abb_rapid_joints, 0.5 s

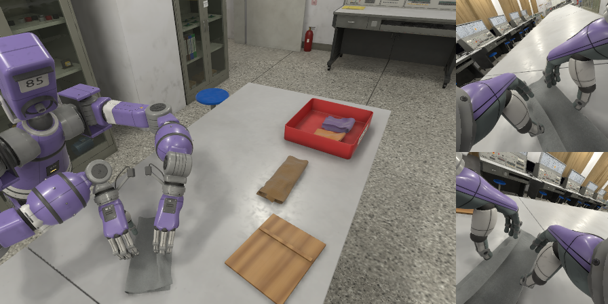R joints 121 31 -83 112 47 -106 120, 574 -87 853, 19 14 -97, 72 -70 4, 62, tips 15 8 125, 21 85 125, 4 86 125, -12 86 121. L joints 128 19 -92 63 115 -55 -17, 636 -39 854, -17 -15 -97, -53 85 -4, 63, tips 15 -8 124, 21 -86 126, 4 -86 125, -13 -86 121. Torso joints 261. Base. Camera 1104 -385 1543, -44 68 -59, 85 52 -4
T_ROB_R: MoveAbsJ [121.2,31.2,-82.9,111.9,46.9,-106.4,120.4], vmax, fine, tool0;
T_ROB_R: g_MoveTo 62.4;
T_ROB_R: Set_thumb [15.3,8.0,124.6];
T_ROB_R: Set_index [20.7,85.3,125.5];
T_ROB_R: Set_middle [3.9,85.5,125.2];
T_ROB_R: Set_ring [-12.2,86.4,121.3];
T_ROB_L: MoveAbsJ [128.0,18.8,-91.5,63.0,115.2,-55.1,-17.1], vmax, fine, tool0;
T_ROB_L: g_MoveTo 62.7;
T_ROB_L: Set_thumb [14.9,-8.0,124.4];
T_ROB_L: Set_index [20.8,-85.6,125.5];
T_ROB_L: Set_middle [4.0,-85.8,125.1];
T_ROB_L: Set_ring [-12.7,-85.9,121.4];
Set_torso [261.3];
Set_base [0.0,0.0,0.0];

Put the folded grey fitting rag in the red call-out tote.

T_ROB_R: MoveAbsJ [120.5,31.3,-83.4,111.7,46.2,-105.7,120.5], vmax, fine, tool0;
T_ROB_R: Set_thumb [15.2,8.1,124.6];
T_ROB_R: Set_index [20.5,86.1,125.4];
T_ROB_R: Set_middle [4.1,85.3,125.4];
T_ROB_L: MoveAbsJ [127.1,18.6,-91.5,62.7,114.8,-54.6,-17.5], vmax, fine, tool0;
T_ROB_L: g_MoveTo 62.6;
T_ROB_L: Set_thumb [15.4,-7.2,124.0];
T_ROB_L: Set_index [20.7,-85.5,125.2];
T_ROB_L: Set_middle [4.1,-86.0,125.7];
T_ROB_L: Set_ring [-12.6,-86.2,121.2];
Set_base [0.1,0.1,0.0];
